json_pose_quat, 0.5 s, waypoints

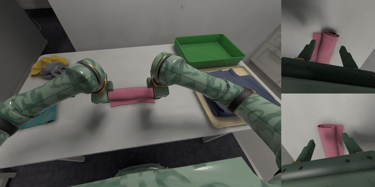R 470 -115 100, 37 0 -93, -93 1 -37, 75. L 476 101 101, 38 0 -92, 92 -1 38, 66. Base. Head -8 56. Camera 182 -10 505, 55 -8 -83, -14 -99 0
{"right": {"position": [0.470, -0.115, 0.100], "rotation": [0.132, -0.692, 0.697, -0.133], "gripper": 0.075}, "left": {"position": [0.476, 0.101, 0.101], "rotation": [0.137, 0.697, 0.690, 0.138], "gripper": 0.066}, "base": [0.000, 0.000, 0.000], "head": [-0.140, 0.977]}

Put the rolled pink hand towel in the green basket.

{"right": {"position": [0.511, -0.092, 0.073], "rotation": [0.022, -0.706, 0.708, -0.005], "gripper": 0.087}, "left": {"position": [0.513, 0.078, 0.074], "rotation": [0.028, 0.708, 0.706, 0.009], "gripper": 0.088}}
